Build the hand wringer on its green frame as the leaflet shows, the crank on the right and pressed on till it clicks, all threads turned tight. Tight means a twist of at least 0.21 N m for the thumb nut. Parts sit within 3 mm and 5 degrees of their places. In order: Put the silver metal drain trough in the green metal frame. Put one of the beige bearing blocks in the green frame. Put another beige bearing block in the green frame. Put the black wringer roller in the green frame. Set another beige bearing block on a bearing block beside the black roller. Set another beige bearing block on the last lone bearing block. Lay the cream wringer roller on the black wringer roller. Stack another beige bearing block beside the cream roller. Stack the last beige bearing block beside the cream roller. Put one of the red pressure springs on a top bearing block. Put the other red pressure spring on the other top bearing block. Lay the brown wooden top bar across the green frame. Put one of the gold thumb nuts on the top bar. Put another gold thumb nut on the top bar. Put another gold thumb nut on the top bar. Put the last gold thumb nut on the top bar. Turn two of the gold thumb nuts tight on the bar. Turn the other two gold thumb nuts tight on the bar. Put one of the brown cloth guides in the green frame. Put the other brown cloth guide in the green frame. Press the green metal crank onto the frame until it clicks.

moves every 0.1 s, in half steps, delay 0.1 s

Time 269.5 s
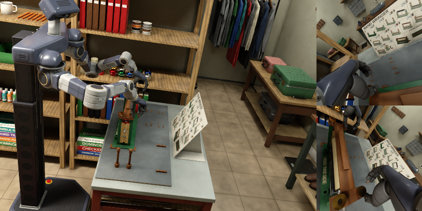C527 R494715641501600500571500570040t508519624i524574625m507574625r490541566l478539559e449648550 L494714726500600500403500474040t522481625i523425625m507425625r490460566l479461560e409703752

R476500517t507495501 L488500523t494505500
R486500524t508499501 L500500527t493501500
R496500525t505502500 L511500523t495499499e503490513
R506500523t503505500 L519500516t496496499
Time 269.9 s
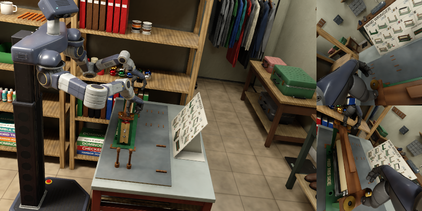C527 R491715645500600500571500571047t516513625i524574625m507574625r490541566l478539559e451649552 L494714731500600500403500474046t514487625i523425625m507425625r490460566l479461560e407702753

R516498517t501506499e514496521 L521500506t499495499
R522498509t499508499 L522498496t501493500
R521500497t498506499 L519498485t503494500
R521500488t496506500 L514498476t505493500
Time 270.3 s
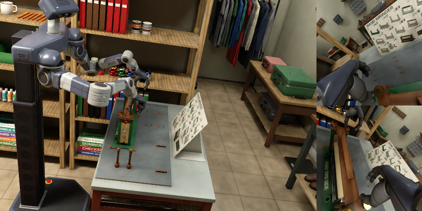C527 R495715649500600500571500570041t521518624i524574625m507574625r490541566l478539559e453648556 L498714732499600500403499474043t508484624i523425625m507425625r490460566l479461560e410700754

R521500477t494504500 L506500470t508494500
R513502469t493501500 L499500466t510496501
R500502464t492498500 L487500464t511501501
R488502467t493494500 L475500470t510506502
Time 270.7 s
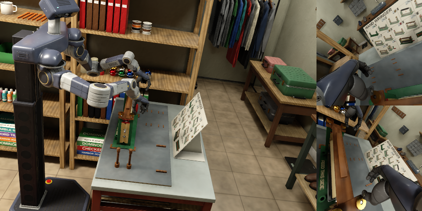C527 R498715644500600500571500570031t514528623i524574625m507574625r490541566l478539559e451649553 L499714727500600500403500474029t516470623i523425625m507425625r490460566l479461560e413700753

R477500475t495491501 L468502484t507511502
R470500485t498489501e490494488 L467500499t503512502
R467500499t501490501 L471500512t499510501
R472498511t503494501 L481500520t497506500
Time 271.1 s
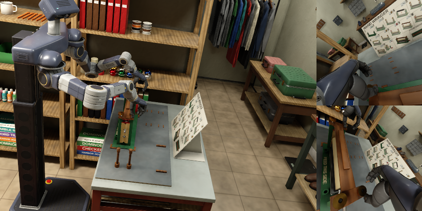C527 R494715641500600500571500570042t509518624i524574625m507574625r490541566l478539559e449648550 L494714726500600500403500474041t521482625i523425625m507425625r490460566l479461560e409703752

R479500519t505497501 L493500523t496503500
R489502521t505500501 L501500525t495501500
R497500523t506504500 L509500522t495498500e500488509
R506498523t504506500 L517500515t496495499
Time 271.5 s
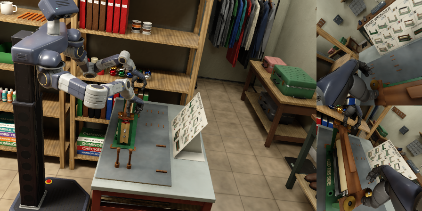C527 R491715645500600500571500571048t515511625i524574625m507574625r490541566l478539559e451648552 L494714731499600500403499474048t517489625i523425625m507425625r490460566l479461560e407702753

R515498519t502508499 L522500509t497492499
R523500512t501510499 L525498499t498490499
R527500500t499510499 L522498487t501489499
R526500488t496509499 L519500476t504489500
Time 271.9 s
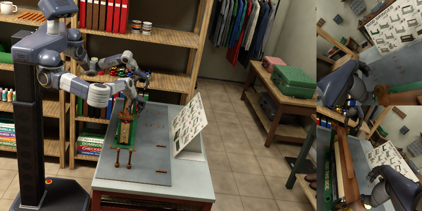C527 R495715649500600500571500570039t521520624i524574625m507574625r490541566l478539559e453649556 L499715732499600500403499474042t508482624i523425625m507425625r490460566l479461560e410700754

R521500477t494506499e494496490 L509498469t507491500
R512500468t493502500e491494487 L497498465t509495500
R502500465t493498500 L486500466t509501501
R489500468t494494501 L476500472t508506501
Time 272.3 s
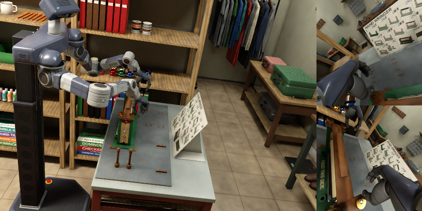C527 R498715645500600500571500570031t516528623i524574625m507574625r490541566l478539559e451648553 L500714727500600500403500474029t514470622i523425625m507425625r490460566l479461560e412700752

R477502475t496491501 L470502485t505509502
R472502484t499489502 L468500497t502512502
R469502495t502488502 L470500510t498513502
R470500507t504491501 L477502520t495512501
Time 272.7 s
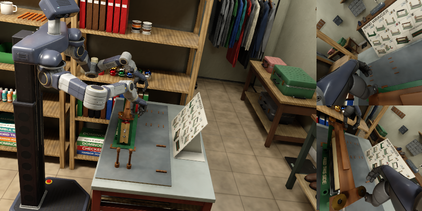C527 R494715641500600500571500570039t509520624i524574625m507574625r490541566l478539559e449648550 L495714726500600500403500474037t523478624i523425625m507425625r490460566l479461560e409703751

R475500519t506494501 L487502525t493509501e490500511
R485500526t507498500e513494518 L499500529t492504500
R498498526t505502500e513494518 L511500523t494500500
R509500522t503504500e516500521 L517500515t496497499
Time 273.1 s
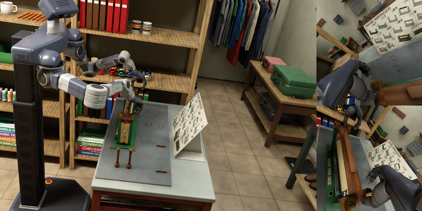C527 R491715646500600500571500571047t517512625i524574625m507574625r490541566l478539559e451648553 L494715732499600500403499474047t514487625i523425625m507425625r490460566l479461560e407702754

R515500514t501506500 L521500504t498496499
R521500508t499506500 L522498496t500494499
R521502497t497506499 L519500485t502494500
R524498488t496507499 L516498477t505493500
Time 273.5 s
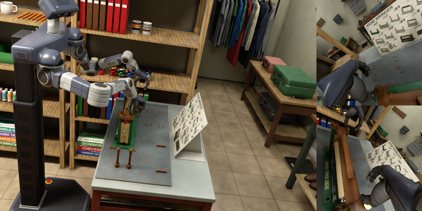C527 R495715649500600500571500570043t521517625i524574625m507575625r490541566l478539559e453649556 L498715732499600500403499474045t508485624i523425625m507425625r490460566l479461560e410700753

R521500477t494505499 L508498471t508493501
R513502469t492502500 L499498466t511495501
R502502465t491498500 L487500464t512499501
R488502465t492495500 L476500468t512505501
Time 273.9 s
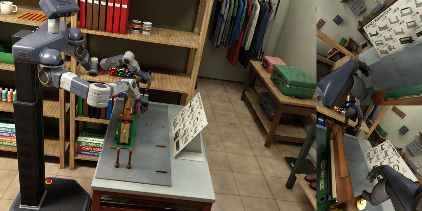C527 R498715645500600500571500570032t516528623i524574625m507575625r490541566l478539559e451649553 L500715728500600500403500474029t512470623i523425625m507425625r490460566l479461560e412700752

R478502473t494491501 L469502482t509511502e491514500
R470500485t498489501e489494486 L465500498t504512502
R469498500t501491501 L471498512t499508501
R473498509t503495501 L481498520t497505500
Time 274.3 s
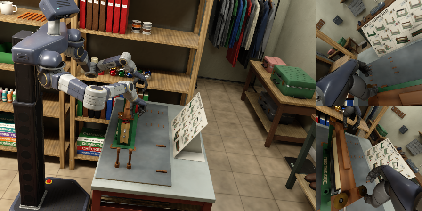C527 R494715641501600500571500570042t509517624i524574625m507575625r490541566l478539559e449648550 L494715726500600500403500474041t521481625i523425625m507425625r490460566l479461560e408703752

R480502517t505498501 L493502523t495502500
R489500521t505501501 L501500525t495500500
R498500526t505504500 L510500521t495497500
R504500522t504506500 L516498517t495495499
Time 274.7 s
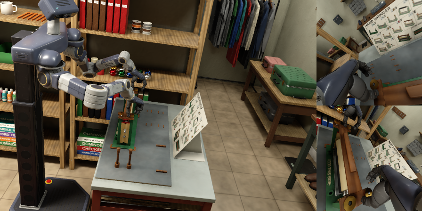C527 R491715645500600500571500571048t514511625i524574625m507575625r490541566l478539559e451649552 L494715731499600500403499474047t517488625i523425625m507425625r490460566l479461560e406703753

R506498514t503508499 L513498511t496492499
Rt501510499 Lt499490499
Rt499510499 Lt501491499
Lt502493500
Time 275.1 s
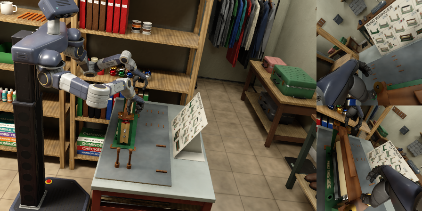C527 R492715648500600500571500571039t518520624i524574625m507575625r490541566l478539559e452649554 L495715733500600500403499474040t512481624i523425625m507425625r490460566l479461560e407702753

R500500496t497503500 L500498496t503495500
R508500502 L511498496t503497500
R519500507t496501500e509496513 L521498495t504498500
R526500502 L522500487t505499500
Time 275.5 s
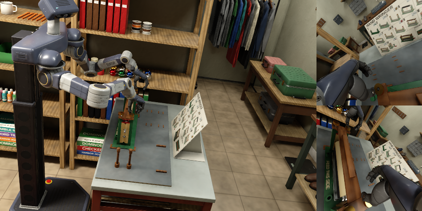C527 R494715649500600500571500570038t518522624i524574625m507575625r490541566l478539559e453649556 L498715733500600500403499474038t512478624i523425625m507425625r490460566l479461560e409701753

R528500489t495500500 L521500477
R522500475t495498500 L509498469t506501500
R511500470t496497500 L496498464t506503501
R496500467t496495500 L481498466t506505501
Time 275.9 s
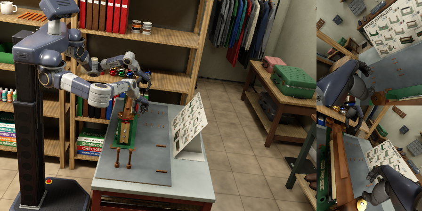C527 R499715646500600500571500570035t515525624i524574625m507575625r490541566l478539559e452649554 L501715728500600500403500474033t515474623i523425625m507425625r490460566l479461560e413701752

R485498468t497493500 L473500473t504508501e494504499
R476498477t500494500 L468500488t501509501
R471498487t502495500 L468498502t498505501
R470500501t503499500e495494493 L473500513t497501500
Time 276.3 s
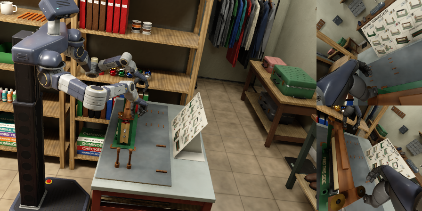C527 R495715640500600500571500570042t511518624i524574625m507575625r490541566l478539559e448649549 L495715725500600500403500474041t519482624i523425625m507425625r490460566l479461560e410702752

R472500511t504501501e504492506 L480500521t497499500
R478500521 L491498527t497499500
R487498527t504503500 L501498530t497498500
R496498530t503505500 L512500526
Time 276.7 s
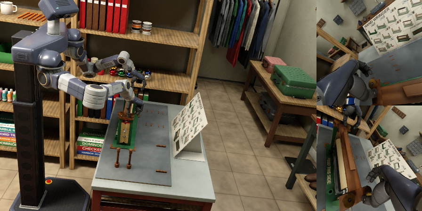C527 R490715644500600500571500570044t515516625i524574625m507575625r490541566l478539559e450648551 L492715730500600500403500474044t516485625i523425625m507425625r490460566l479461560e406703753

R508500529 L521500520t498495499
R519500521t500505500 L527500509t499495499
R526500511 L528498498t501494499
R526500497t498502499 L522498482t502496500
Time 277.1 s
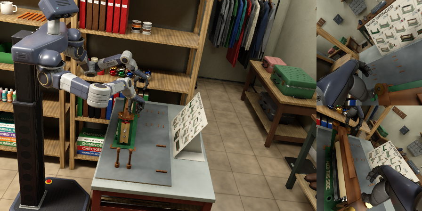C527 R494715649500600500571500570039t518521625i524574625m507575625r490541566l478539559e453649556 L498715733499600500403499474040t512480624i523425625m507425625r490460566l479461560e409701754

R525498486 L515496474
R517498475t497499499e495496493 L505498467t504500501
R509498469t496497500 L496500464t505503501
R499500466t495495501 L483500467t506505501
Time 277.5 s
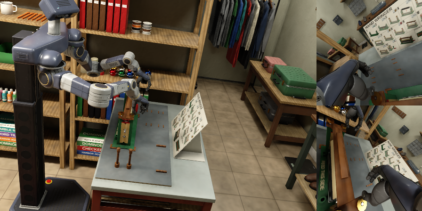C527 R499715646500600500571500570034t517526623i524574625m507575625r490541566l478539559e452649554 L501715728500600500403500474033t512473623i523425625m507425625r490460566l479461560e413701753

R488500467t496492501 L473500473t505508501e492504498
R475500474t497491501 L466500487t503510501
R466500483i500498500m500498500 L462498499i500502500m500502500
R459498493t501497501 L459498511t498505500
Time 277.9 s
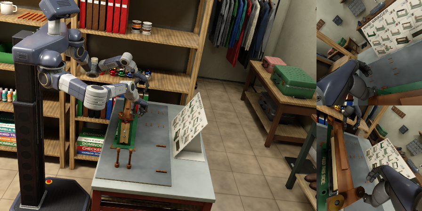C527 R495715640500600500571500570041t512518624i524574625m507574625r490541566l478539559e448649549 L495715725500600500403500474040t519481624i523426625m507426625r490460566l479461560e410702752

R459498497t502499501i500499500 L461498516t497502500
R474498498t503503500 L477498511t497498500
R492500498e501494503 Lt498497500
L499500497
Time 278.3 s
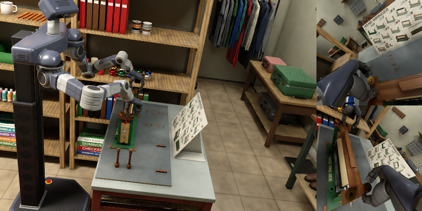C527 R490715640500600500571500570038t515520624i524573625m507573625r490541566l478539559e447648547 L490715727500600500403500474038t515480624i523427625m507427625r490460566l479461560e405704752

hold
Rt500501500
hold
hold
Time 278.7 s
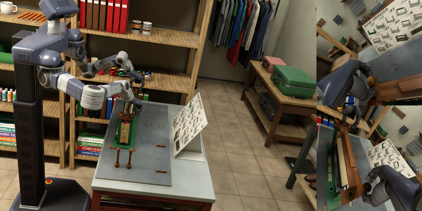C527 R490715640500600500571500570037t515521624i524573625m507573625r490541566l478539559e447648548 L490715727500600500403500474037t515480624i523427625m507427625r490460566l479461560e405704752

hold
Lt500497500i500502500m500502500
Rt500506499i499497500m500497499r500500499 L498498499501502498500t500494499i500503499m500503499l500500499
R496498498t500502500i500498500m500498500r500499500 Lt500498500i500501500m500501500l500500499
Rt501508499i499496500m500496499r500500499 Lt500494499i500503500m500504499
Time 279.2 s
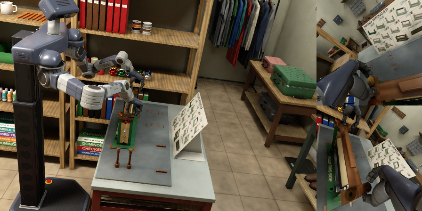C527 R490715640500600500571500570033t515523624i524571625m507571625r490541566l478539559e447648547 L490715727500600500403500475031t515476624i523430625m507429625r490460566l479461559e405704752

Rt500499500i500501500m500501500r500500501 Lt500501500i500499500m500500501l500500501
Rt500502500i500497500m500497500 Lt500498500i500503500m500503500l500500501
Rt500507501i500491500m500491501 Lt500493500i500506500m500504500
Rt500507499i500496499m500497499r500500499 Lt500492501i500509501m500505500
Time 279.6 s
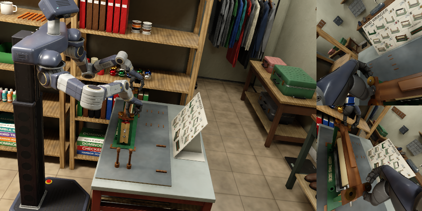C527 R489715640500600500571500570029t515525624i523569625m507569625r490540566l478539559e447648547 L490715727500600500403500475028t515474624i523431625m507431625r490460566l479461560e405704752

Rt502519494i499492497m499493496r500500497l501500498 Lt500497500i500504500m500505500
Rt503530487i498488495m499489493 Lt500499500i500501500m500501500
Rt503531486i498486495m499486494r500500497l501500497 Lt501487495i499507497m499506497r500500499l500500499
Rt503531487i498485496m499485495r500500497 Lt503473490i498513495m499512494r500500497l501500497
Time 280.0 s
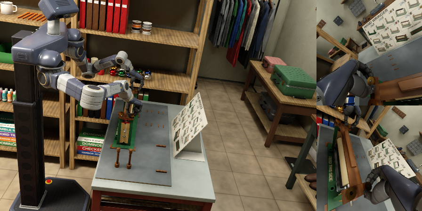C527 R489715639500600500571500571019t516531623i523564624m506565623r490540564l479539558e447648547 L490715727500600500403500475022t515472625i524435626m507434626r490460566l479461560e405704752

Rr500500497l501500498 Lt504464484i497518493m499517492
R502498501500504500500i498485495r500500497l500500498 L499498502500502500500t504466485r500500497l501500497
R500498500500522500500t503532486m500486494r500500497l500500498 L499498502500520500500t504466485r500500497l500500497
R500500500500542500500 L499498502502542501500t503473489i498514495m500512495
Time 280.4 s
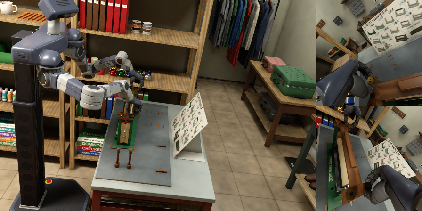C527 R489715639500600500573500568018t516530624i523563625m505564624r490540560l479539555e447648548 L490715727500600500402500478018t516469624i523437625m506436624r491460562l479461556e404704752

R500500500500560500500r500501497l500501498 L499498502500560500500t502474490i498513496r500500497l500500498e482484522
R500498500501574498500 L499498502500574500500t501471488i498515495m500513495r499500497l500499498
R500498500501578498500e538512557 L498498499500578500500t501468486i498517494m499515494l500499498
R500498500500578500500r500501499l500501499 L498498499500576500500t501466484m499516493r500499498l500499498
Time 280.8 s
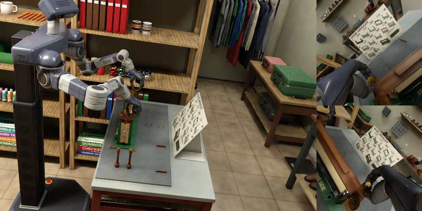C527 R489715640500600501597500526018t515530624i523563624m505564624r490541557l479540552e453651556 L490715727499600501403499526018t517469624i524436625m506436625r490460559l479460553e401700757

R501498498498568499500e535510564 L498498499498568499500t501467485l500499498
R499498497498556499500 L498498499498558499500m500515494r500499499
R499498497500548500500t504532486i498487495r499501499l500501499e520504548 L499498497500548500500t499468486m500514494r499499499l500499499
R499498497499544502500 L499498497500542500500
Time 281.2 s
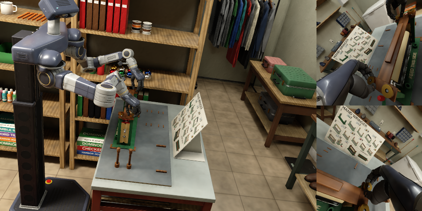C527 R489715640501600501598500478018t514531624i523562624m505565624r490542557l478541552e459653568 L490715727500600500427500568017t520469624i525437625m505437625r490459557l478459551e405695760

R499498497499542502500 L496498498500542500500t496470487i496516494m500513494r500499499
R497498496500538500500 L496498498500538500500
R497498496500522500500 L497498496500524500500t494472488i497516494m500512494r500498499
hold
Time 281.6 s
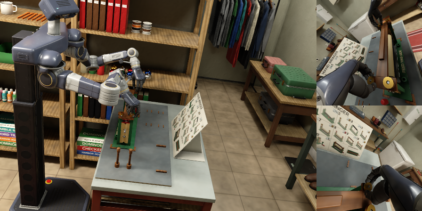C527 R490715640500600500587500450018t510531623i523562624m505565624r490542556l478542551e462656575 L490715727500600500450500587016t521469624i523436625m505438624r490458556l478458551e409693761

Rt509532486m500484493r500501500
Lt492471487
hold
Rt510532486
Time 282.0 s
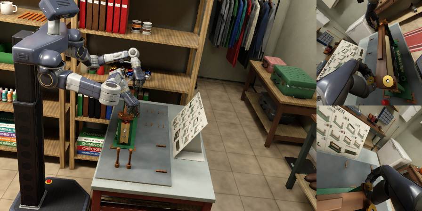C527 R489715640500600500587500450018t511531623i523562624m506565624r490543556l478542551e462656576 L490715727500600500450500587016t521469624i524436625m505438624r490457556l478458551e409692761

L497496496t491471487m501512495
hold
hold
R497498496500502500500t505517495i499493498m500492497 Lt494485495i499508498m500506498
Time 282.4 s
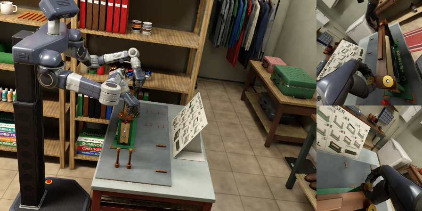C527 R489715640500600500587500450018t512531623i523562624m506565624r490543556l478542551e462656575 L490715727500600500450500587017t520469624i524437625m506437625r490457556l478458551e409692761

Rt499500500i500499500m500499500 Lt501500500i499500500m499500500
Rt500499500i500502500m500501500 Lt500501500i500498500m499499500
Rt500498500i500503500m500502500 Lt500502500i500497500m499498500
Rt501497500i500504500m500504500 Lt499503500i500496500m500497500
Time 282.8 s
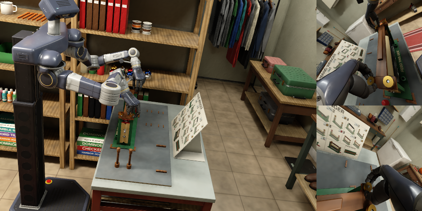C527 R490715640500600500586500450024t511528624i524565624m506567625r490543556l478542551e462656576 L490715727500600500451500587022t521472624i524434625m505435625r490457556l478458551e409692761

Rt502494500i500505500m500505500r500499502l500499501 Lt498506500i500495500m500494500r500501502l500501501
Rt503495500i500506500m500503500r500500504l501498505 Lt496506500m501495500r500504504l501503503
Ri500504500r500499504l500499503 Lt496504500r500501505l501502505
Ri500501501l501498505 Lt496501500r500501503
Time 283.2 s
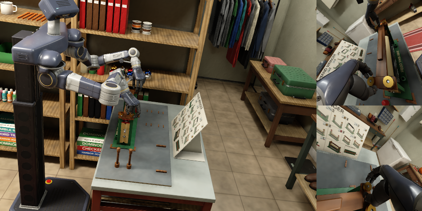C527 R489715640500600500586500449034t514523624i524571624m506571625r490542560l478540554e462656576 L490715727500600500451500587032t518477624i524430625m506430625r490459559l479461554e410692761

Rt501500501r500497504l501499504 Lr500499504l500500502
R497498496500494500500r500498504 L497498496500496500500r500500503l500500502
R497498496500486500500r500499505 L497498496500486500500r500499503e492500503
R499500497501478498500r500500502l500500502 L496498498500476500500r500500502
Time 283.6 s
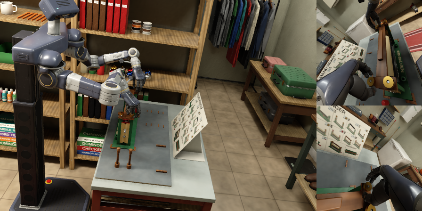C527 R489715640500600500589500454034t514522625i524570625m506571625r490540564l479539558e461655574 L490715727500600500446500584033t515477624i524430625m506430625r490459563l478461557e409692761

R498500499501468498500r500500502e491490473 L498498499501468498500l501500502
R496498498500460500500 L499498497501462498500m500499500r500501501
R497498496500458500500 L497498496500458500500r500501501
R499498497500456500500e482488455 L497498496500456500500r500501501l500500501
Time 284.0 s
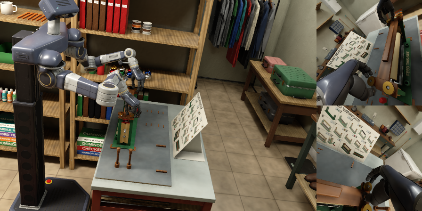C527 R489715640500600500598500481033t514523625i524570625m506571625r490540566l478539560e459653567 L490715727500600500425500566033t515477624i524430625m506429625r490459565l479461559e404696760

R498498499500456500500 L499498497500456500500
R496500498500458500500 L498500499500458500500r500500501
R497500496503462499500e480494463 L496498498501462498500
R499498497503470499500 L496498498501470498500
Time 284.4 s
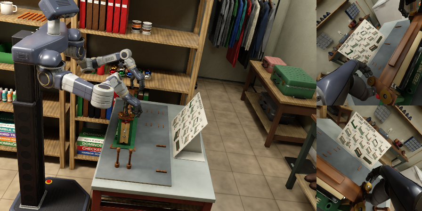C527 R489715640500600500599500513033t514523625i524570625m506571625r490540566l478539560e454651558 L490715727500600500408500539033t515477624i524430625m506429625r490460566l479461559e401699757

R498498499500478500500 L498498499500478500500
R498498499500488500500 L498498499500486500500e503496504
hold
hold
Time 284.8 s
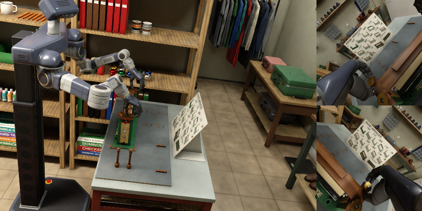C527 R490715640500600500597500524033t514523625i524570625m506571625r490540566l478539560e453651555 L490714727501600500404501528033t515477624i524430625m506429625r490460566l479461559e400700757

hold
Rt501507500i500495500m500493501 Lt500492500i500508500m500508500
Rm500489501 Lt500497500i500501500m500501500
Rt500507500i500495500m500493500 Lt501486497i499507498m500506498r500500498l500500498
Rt500501500i500495500m500495500 Lt500501500i500505500m500505500r500501500l501500500
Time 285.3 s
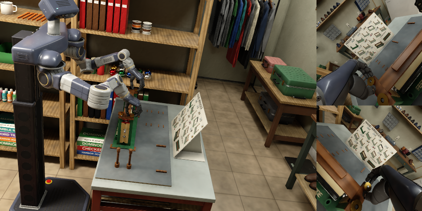C527 R490715639500600500597500523023t515527625i524566625m506564626r490540566l478539560e453651555 L490714727501600500404500528026t515474624i524433625m506432625r490460566l479461559e400700757

Rt500502499i500499500m500497499 Li500503501m500504501
Rt501516495i499494498m500491496r500501498l500500499 Lt500499500i500498501m500498501r500500501l500500501
Rt503529490i498489496m499486494r500500497l501500497 Lt501483496i499504498m500503498r500499498l500500499
Rt504536485i498485494m499483492 L496500498t503470489i498511495m500511494r500500497l500500497
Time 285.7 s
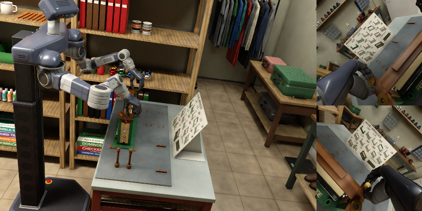C527 R490715639500600500597500523020t515529624i524563625m506562625r490540565l478539559e453651555 L490714727500600500404500528022t515473624i523435625m506435625r490460566l479461559e400700757

Rt503527490i498489496m499487494r500500497l501501497 L498500499500500500500t504465485i498515494m499515493r500500497
Rt503525491r500500497l501500497 Lr500500497l501499497
R500498500500510500500t503524492i498490497l501500498 L499498497500512500500i498517494m499515494r500500497
R498498499500532500500t503525491r500500497l500500498 L499498497500534500500t505467486r500500497l501499498
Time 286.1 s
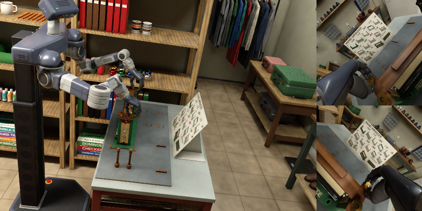C527 R489715640500600500598500520019t514530624i523563625m505562625r490540561l479539555e453651556 L489715727500600500405500532018t514469623i523436625m505437624r490460562l479460555e400699758

R498498499500552500500t504527490i498488496m501486494l500500498e527506549 L501498498500552500500r500500497l500500498
R498500499500564500500t506528489i498487496r500501497l500500498 L499498497500562500500t502474490i498514496m501510496l500500498
R498498499500562500500t508529489m500485493l500501498 L498498495500562500500r500499497l500500498
R498498499500552500500t510527489i498490496r500501498e521506551 L496498494500554500500t498471488i498517494m501509496l500499498
